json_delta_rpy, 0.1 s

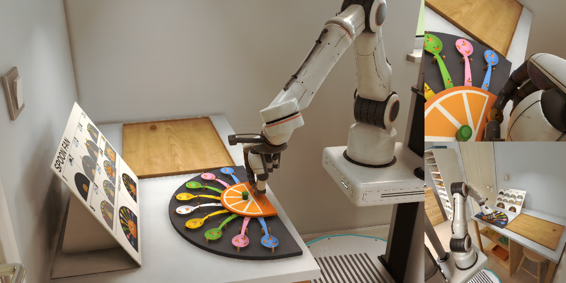R 502 215 31, 2 0 -100, 4 -100 0, 8, tips 24 45 154, 25 85 156, 9 62 92, -14 58 82, -31 59 74. Base. Camera 732 1252 627, -10 -91 -39, -99 12 -2

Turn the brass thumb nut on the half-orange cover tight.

{"arm": {"position": {"x": -0.4, "y": -0.5, "z": 0.5}, "grip": 0.00, "thumb": {"thumb_x": -0.9, "thumb_y": -2.3, "thumb_z": 1.2}, "index": {"index_x": -1.3, "index_y": 2.7, "index_z": 1.0}}}
